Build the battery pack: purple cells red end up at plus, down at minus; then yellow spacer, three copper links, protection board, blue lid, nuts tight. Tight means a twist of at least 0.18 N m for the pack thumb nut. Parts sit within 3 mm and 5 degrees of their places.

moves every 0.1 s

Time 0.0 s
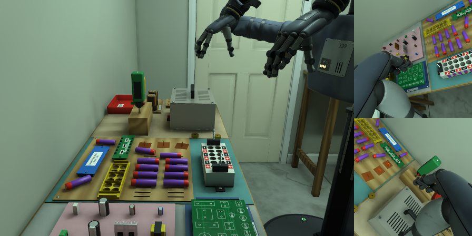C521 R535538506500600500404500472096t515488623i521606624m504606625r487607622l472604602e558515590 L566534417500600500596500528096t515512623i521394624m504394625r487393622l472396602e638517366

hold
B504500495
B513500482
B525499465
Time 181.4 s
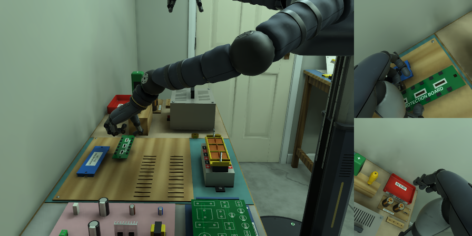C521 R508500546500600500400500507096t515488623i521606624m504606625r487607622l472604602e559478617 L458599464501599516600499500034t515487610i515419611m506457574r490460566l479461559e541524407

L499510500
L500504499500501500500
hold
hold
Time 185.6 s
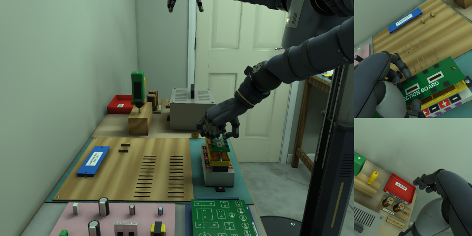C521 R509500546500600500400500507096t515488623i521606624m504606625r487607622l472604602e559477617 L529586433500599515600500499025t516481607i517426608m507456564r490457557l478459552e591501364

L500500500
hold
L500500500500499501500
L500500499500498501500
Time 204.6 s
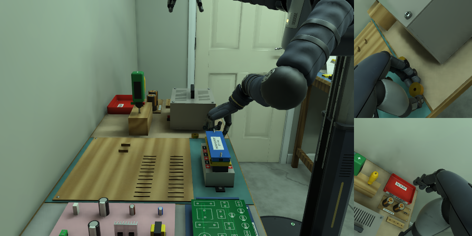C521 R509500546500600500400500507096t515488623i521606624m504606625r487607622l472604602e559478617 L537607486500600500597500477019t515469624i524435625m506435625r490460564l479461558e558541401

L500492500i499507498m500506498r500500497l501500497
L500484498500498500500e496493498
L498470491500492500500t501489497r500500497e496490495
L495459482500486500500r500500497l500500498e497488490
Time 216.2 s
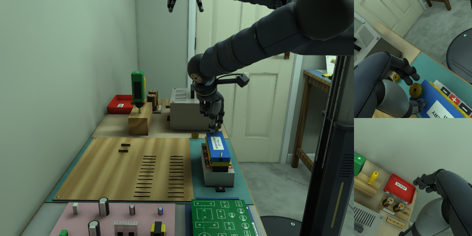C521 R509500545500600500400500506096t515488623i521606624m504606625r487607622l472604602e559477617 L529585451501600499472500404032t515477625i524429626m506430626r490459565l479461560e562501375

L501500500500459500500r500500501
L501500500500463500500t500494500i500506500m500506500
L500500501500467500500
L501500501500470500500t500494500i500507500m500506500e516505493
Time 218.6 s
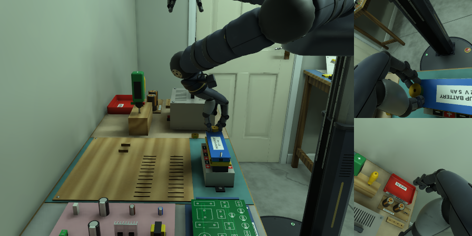C521 R508500545500600500400500507096t515488623i521606624m504606625r487607622l472604602e559478617 L529585451500600500409500458019t516471625i523438626m506437625r490458556l478459551e547505388

L500500502500550500500
L501499502499550501500
L501499502499550501500e478492530
L501500502499551500500t498484495i499508497
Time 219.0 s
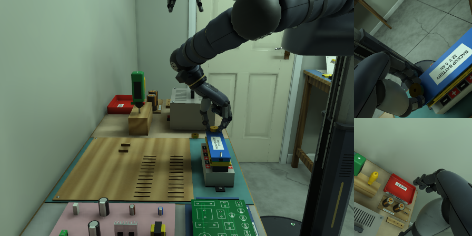C521 R508500545500600500400500507096t515488623i521606624m504606625r487607622l472604602e559478617 L529585451500600500404500530019t516471625i524438626m506437625r490457556l478459551e537503400

L501499501499551500500e484490525
L501499501500542501500t499492498i500504499m500504499
L502500501500528501500t501500500i499500500m500501500
L502500501500504500500t500502500i499498500m500499500
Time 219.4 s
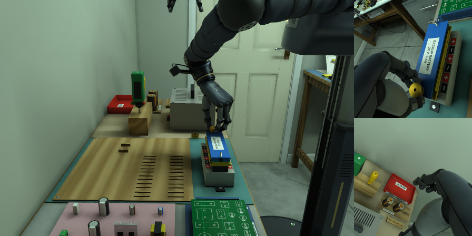C521 R509500546500600500400500507096t515488623i521606624m504606625r487607622l472604602e559477617 L529585452500600500438500578020t517472625i524437626m506437626r490457556l478459551e533500408

L501500501500474500500t499503500i499498500m500497500e504503493
L500500500500455501500t499503500i500497500m500496500
L500500499500449501500t499505500i500493500m500494500r500501502l500501501
L500501499500448500500t499503499r500504504l501503503e517505474
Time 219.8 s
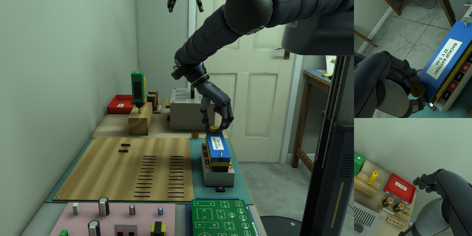C521 R509500546500600500400500507096t515488623i521606624m504606625r487607622l472604602e559478617 L529585452500600500410500544027t516475625i523433626m506433626r490457556l478459551e536502401

L500500499500448500500i500497499r500501505l501502505
L500500500500449500500t499500500r500501503
L501500500500449500500r500499505e527500468
L501500500500449500500t500499500l500500502
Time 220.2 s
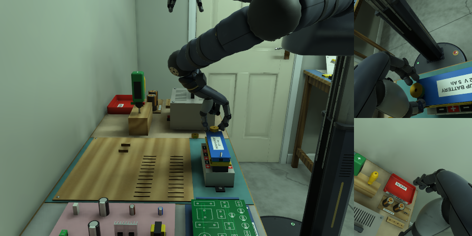C521 R509500546500600500400500507096t515488623i521606624m504606625r487607622l472604602e559478617 L529585452500600499409500459033t515478625i523429625m506430626r490459561l479461556e546503389

L500500499501449501500e533496468
L500500499501449501500r500500502l500500502
L501500499500449501500
L502500500500452500500r500501501l501500502e532491477
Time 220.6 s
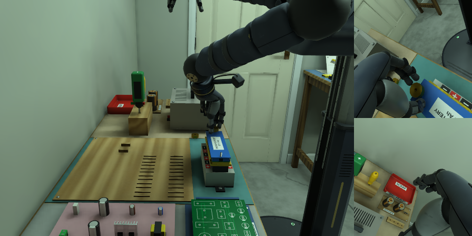C521 R509500545500600500400500507096t515488623i521606624m504606625r487607622l472604602e559478617 L529585451500600499463499407032t515476624i523429625m506430626r490459565l478461558e561502376

L501500501501457500500r500501501
L500500501500461501500t500498500i500501500m500503499
L501500500500465501500t500496500i500504500m500506499
L501499501501469500500t500496500
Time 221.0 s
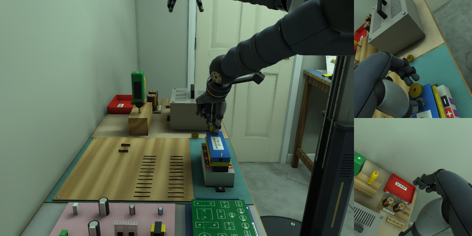C521 R509500546500600500400500507096t515488623i521606624m504606625r487607622l472604602e559478617 L529585451500600499521499402028t515475624i523431625m506432625r490460566l479461559e570498370

L501499501501471500500t500496500i500504500m500505500e516507494
L500500500500475500500t500496500i500504500m500504500e516513495
L500500499500485500500t500501500i500504500m500499500
Li500504500
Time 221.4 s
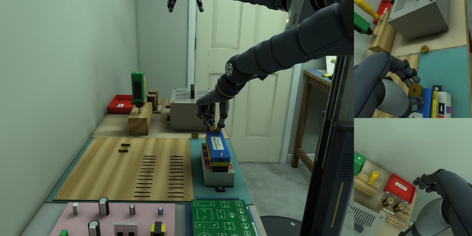C521 R509500546500600500400500507096t515488623i521606624m504606625r487607622l472604602e559478617 L529585452500600500553500415022t515472625i524435625m506435626r490460566l479461559e576502368

Lt501499499i500499500m500501499
Lt501492499i500502500m500505499r500500499
L500500500500503500500t501491498i500502499r500500497l500500497
L500500500500514500500t500493499
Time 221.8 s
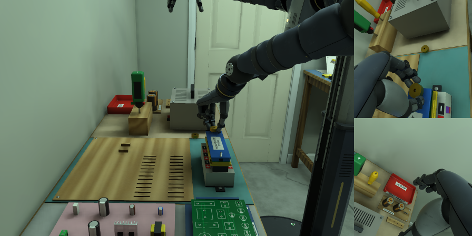C521 R509500546500600500400500507096t515488623i521606624m504606625r487607622l472604602e559478617 L529585452500600500552500414021t515472624i524436625m506436625r490460565l479461559e576501368

L500500500499524500500t500493499i499503499m500504499r500500497
L500500500499528500500t500492498m500505498r500500497l501499497
L500500500500532500500t500491498i499504499m500506498
L500500500501536500500r500500497e478498511
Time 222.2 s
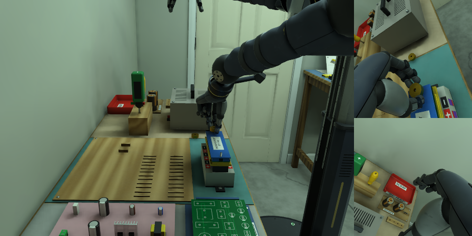C521 R509500546500600500400500507096t515488623i521606624m504606625r487607622l472604602e559478617 L529585451500600499514499401020t516471624i523436625m506436625r490460561l479460555e571500370

L500500501501539500500t499490497i499505499r500500497l500500498
L500500501500544500500l500500498
L500500501500548500500t499488497m500506498r500499497
L500500501500550500500t499487496i500505498l500499499e466506526
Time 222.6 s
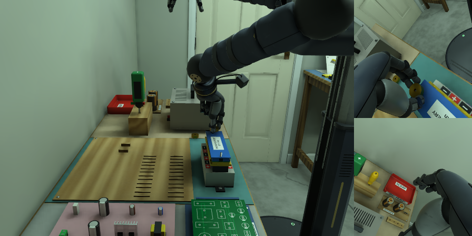C521 R509500545500600500400500507096t515488623i521606624m504606625r487607622l472604602e559478617 L529585451500600500452500412019t516471624i523436625m506437625r490460558l479460553e559502377

L500500501500550500500t499486496m500507497l500499499
L500500501499550500500r499499499
L501500501499551500500l500499499e469500532
L501499501500551500500
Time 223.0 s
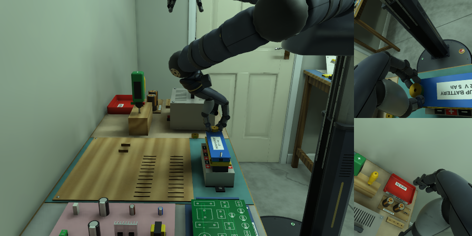C521 R509500545500600500400500507096t515488623i521606624m504606625r487607622l472604602e559477617 L529585451500600500405500468019t516471624i524437625m506437625r490458557l478459551e545503390

L501499501500550500500m500506498r500498499e475497531
L501500501499550501500
L501499501499551501500
L501499501499551500500e484494525
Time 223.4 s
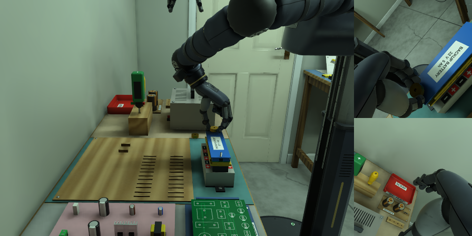C521 R508500546500600500400500507096t515488623i521606624m504606625r487607622l472604602e559478617 L529585451500600500409500541019t516471624i524437625m506437625r490457556l478458551e536502402

L501500501500547500500t499490497i499503499m500504498
L501500501500534501500t500497500i500501500m500501500
Lt500501500i500499500m500499500
L501500500500485501500t499503500i500498500m500498500
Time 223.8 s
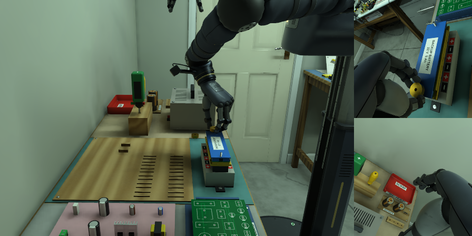C521 R509500546500600500400500507096t515488623i521606624m504606625r487607622l472604602e559478617 L529585452500600500438500579021t517471625i524435625m506436626r490457556l478458551e533501408

L501500500500461500500t499504500i500497500m500497500e508504486
L500500499500450500500t499504500i500497500m500496500
L499501499500448500500t500503500i500498500
L500501499500448500500m500497500r500501502l500501501e519505473
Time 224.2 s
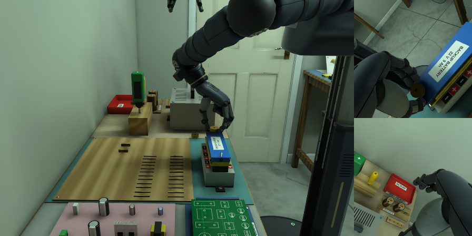C521 R509500546500600500400500507096t515488623i521606624m504606625r487607622l472604602e559478617 L529585452500600500403500524029t516476624i524432625m506432625r490457556l478458551e538503400

L500500500500448500500t500501500i500499500r500502504l500501504
L500500500500448501500m500498500r500504505l500501503e526499468
L501500500500448501500t499500500i499498500r500502506l501501505
L501500500501449501500r500500504l500500503
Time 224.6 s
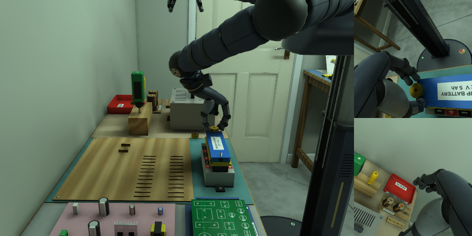C521 R509500546500600500400500507096t515488623i521606624m504606625r487607622l472604602e559477617 L529585452500600499414500448031t516477624i524431625m506430625r490460561l478460555e548503387

L500500499501449501500r500499503l500500503e534495469
L500500499501448500500r500500502l500500502
L501499500500450500500r500500502
L501500500500455501500r500500502
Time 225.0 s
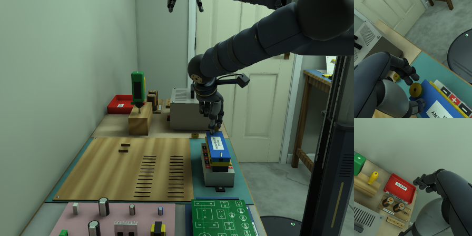C521 R509500545500600500400500507096t515488623i521606624m504606625r487607622l472604602e559478617 L529585451501600499474500403032t515477624i523430625m506430625r490460565l478460558e563501375

L501500500500459501500l501500501
L501500500500463500500t500495500i500503500m500505500l501501501e518491489
L501499501501468500500
L500499502501470500500t500495500i500504500m500505500e516504493
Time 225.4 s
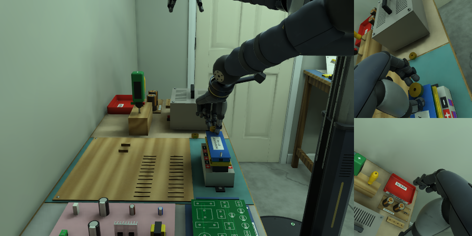C521 R509500546500600500400500507096t515488623i521606624m504606625r487607622l472604602e559478617 L529585451500600500529500404026t515473624i523432625m506433625r490460566l479461559e571498370

L501500501500472500500t500496500i500504500m500505500
L500500500500481500500t500501500m500505500e511510497
L499500500500492501500t500501500i500504501m500501500
Li500504500m500500499
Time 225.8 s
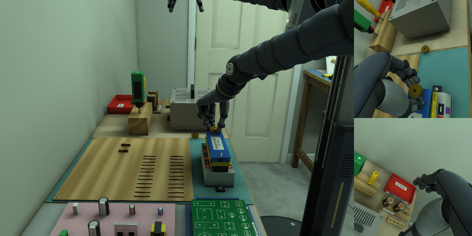C521 R509500546500600500400500507096t515488623i521606624m504606625r487607622l472604602e559478617 L529585452500600500554500416023t514473625i523436625m507436626r490460566l479461559e576502368

Li500505500
L500500499i500506500
Lt501495499i500502499m500503499
Lt501492498i499503498m500504499r500500498l500500498
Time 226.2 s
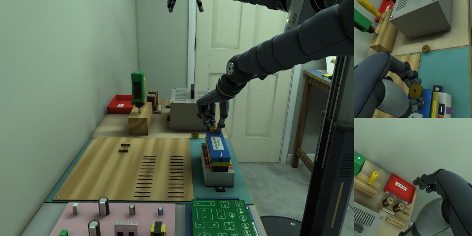C521 R509500546500600500400500507096t515488623i521606624m504606625r487607622l472604602e559478617 L529585452500600500554500416021t515473625i524439626m506435625r490460566l479461559e576502368

L501500498t501491498i499504498m500505499r500500497
Lt501490498l501500497
Li499507498m499506498r500500497
Lt500489497m499508497r500500497l501499498
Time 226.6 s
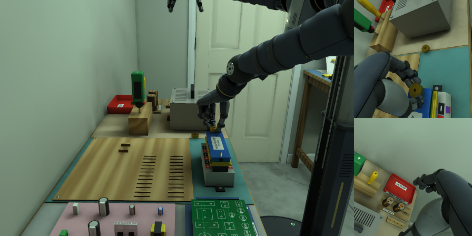C521 R509500546500600500400500507096t515488623i521606624m504606625r487607622l472604602e559478617 L529585452500600500554500416019t515471624i524438626m506435626r490460562l479461556e577502368

Lt500488497i499508498l500500498
L500500500500504499500i499508497r500500497l500500498
L500500499500515499500l500500498
L500500499500524500500t501490497i499507498r500499497l500499498
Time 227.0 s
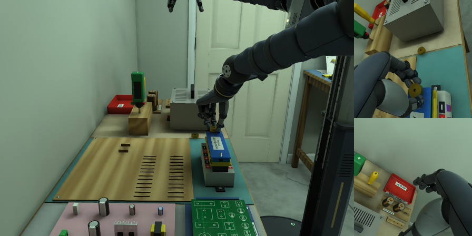C521 R509500546500600500400500507096t515488623i521606624m504606625r487607622l472604602e559478617 L529585451501600500541500409018t515470624i524438625m506436625r490460559l479460554e575501368

L500500499500528500500t501489497m500508497l500499498
L500500499500532500500t500488497r500499498e483496507
L500500500500536500500i498508498l500499499
L500500500500538500500r499499499l500499499
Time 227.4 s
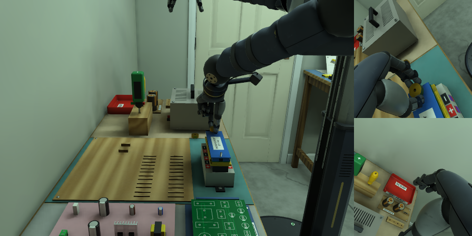C521 R509500546500600500400500507096t515488623i521606624m504606625r487607622l472604602e559478617 L529585451500600500494500400018t516470624i524439626m506436625r490459557l478459552e568500371

L500500500500543500500e472504517
L500500500500548500500
L500500500500551500500t499490497i499506498m500506497r500499499
L500500500500551500500t498492497i499505498m500505498
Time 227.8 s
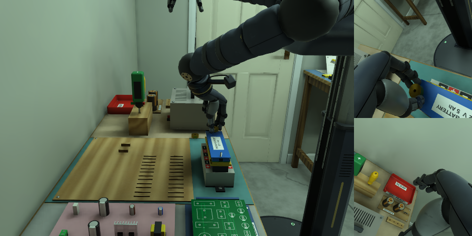C521 R509500546500600500400500507096t515488623i521606624m504606625r487607622l472604602e559478617 L529585451500600500430500428018t516471624i524439625m506437625r490458556l478459551e556503380

L500500500500550500500t498490497m500506498r500499499e466501531
L500499501500550500500t499488497i499505498
L500499501499550500500t499486496i499506498
L500500501499550500500m500506497
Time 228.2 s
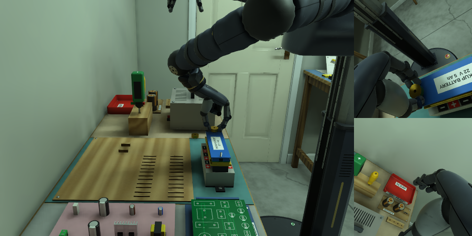C521 R508500545500600500400500507096t515488623i521606624m504606625r487607622l472604602e559478617 L529585451500600500400500494018t515472624i524439625m506437625r490457556l478459551e543504393

L500499501500551500500e478496530
L501499501500551501500
L501499501500551501500
L501499501499547501500t499490498i499504499m500505499e487493521
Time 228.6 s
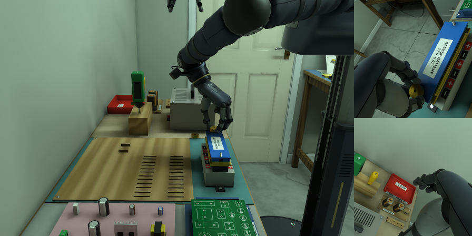C521 R508500546500600500400500507096t515488623i521606624m504606625r487607622l472604602e559477617 L529585451500600500423500564018t515471624i524439625m506437625r490457556l478459551e535502404

L501499502499534500500t500497500i500501500m500501500
L502500501500515500500t500501500i500499500m500499500
L502500501501485501500t499502500i500498500m500498500
L501500500500460501500t498503499i500497499m500496499
